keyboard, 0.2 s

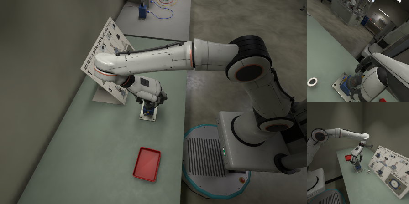R -13 613 390, 1 100 0, 100 -1 6, 60, tips 21 25 177, 34 107 178, 9 107 178, -14 57 94, -30 55 85. Base. Camera 722, 1 85 53, 100 -1 0

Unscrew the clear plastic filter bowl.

> a1
